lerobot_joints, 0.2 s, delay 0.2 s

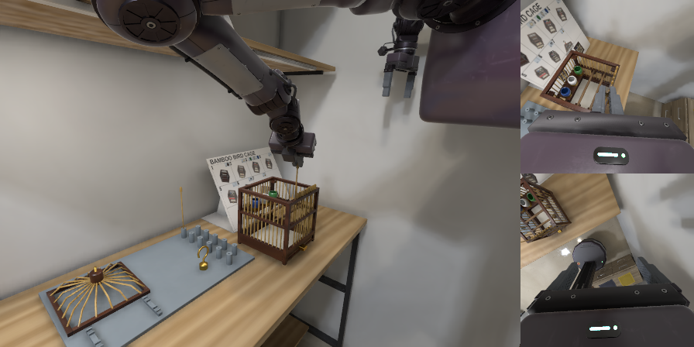R joints -17 139 23 111 -68 42 138, 439 -313 528, 0 0 -100, 0 -100 0, 110. L joints 69 68 -98 126 -20 -16 74, 452 83 323, 46 -60 -66, -80 -61 0, 7. Torso joints 944. Base. Camera -112 544 487, 83 -50 -27, -51 -86 4
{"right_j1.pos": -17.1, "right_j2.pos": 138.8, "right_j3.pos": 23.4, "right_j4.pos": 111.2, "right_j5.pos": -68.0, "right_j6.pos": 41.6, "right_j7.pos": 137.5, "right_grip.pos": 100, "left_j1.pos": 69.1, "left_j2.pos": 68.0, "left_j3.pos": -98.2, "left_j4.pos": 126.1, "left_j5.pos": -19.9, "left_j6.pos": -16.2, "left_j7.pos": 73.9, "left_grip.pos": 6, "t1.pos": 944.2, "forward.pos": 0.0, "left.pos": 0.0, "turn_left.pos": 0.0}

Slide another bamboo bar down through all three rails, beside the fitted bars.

{"right_j1.pos": -17.1, "right_j2.pos": 138.9, "right_j3.pos": 23.4, "right_j4.pos": 111.1, "right_j5.pos": -68.0, "right_j6.pos": 41.6, "right_j7.pos": 137.5, "right_grip.pos": 100, "left_j1.pos": 65.1, "left_j2.pos": 66.0, "left_j3.pos": -99.7, "left_j4.pos": 122.7, "left_j5.pos": -15.0, "left_j6.pos": -16.2, "left_j7.pos": 69.6, "left_grip.pos": 4, "t1.pos": 944.1, "forward.pos": 0.0, "left.pos": 0.1, "turn_left.pos": 0.0}
